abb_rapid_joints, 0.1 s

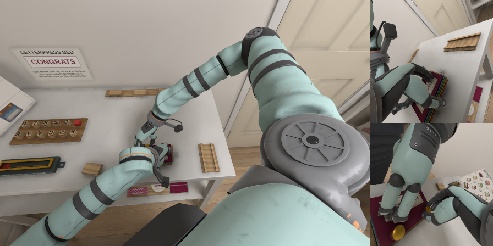R joints 78 66 -104 109 115 -24 -36, 405 -166 866, 0 -1 -100, 18 98 -1, 14, tips 15 27 104, 17 56 106, 3 53 104. L joints 49 4 -68 97 47 -81 53, 320 -174 862, 1 -2 -100, -49 87 -2, 53, tips 13 -7 104, 18 -71 105, 3 -73 105. Torso joints 293. Base. Head -40 49. Camera 90 -50 1415, 45 -42 -79, -64 -77 5
T_ROB_R: MoveAbsJ [77.7,65.9,-104.0,108.6,114.6,-23.9,-36.4], vmax, fine, tool0;
T_ROB_R: g_MoveTo 14.5;
T_ROB_R: Set_thumb [14.8,27.5,103.5];
T_ROB_R: Set_index [16.6,55.8,106.1];
T_ROB_R: Set_middle [3.4,53.3,103.8];
T_ROB_L: MoveAbsJ [48.6,4.3,-68.3,97.0,47.4,-81.3,53.3], vmax, fine, tool0;
T_ROB_L: g_MoveTo 52.7;
T_ROB_L: Set_thumb [12.8,-6.8,104.4];
T_ROB_L: Set_index [17.8,-71.5,104.8];
T_ROB_L: Set_middle [3.4,-72.8,104.7];
Set_torso [292.7];
Set_base [0.0,0.0,0.0];
Set_head [-40.0,48.7];

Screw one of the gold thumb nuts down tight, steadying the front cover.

T_ROB_R: MoveAbsJ [71.9,63.9,-94.3,102.7,129.1,-40.2,-54.2], vmax, fine, tool0;
T_ROB_R: g_MoveTo 16.4;
T_ROB_R: Set_thumb [14.8,27.1,103.5];
T_ROB_R: Set_index [16.4,55.9,106.0];
T_ROB_R: Set_middle [3.4,54.5,103.7];
T_ROB_L: MoveAbsJ [48.7,4.1,-68.5,95.6,48.3,-81.2,52.9], vmax, fine, tool0;
T_ROB_L: g_MoveTo 53.9;
T_ROB_L: Set_thumb [12.9,-7.0,104.4];
T_ROB_L: Set_index [17.8,-71.6,104.8];
T_ROB_L: Set_middle [3.1,-74.7,106.4];
Set_head [-39.9,48.7];
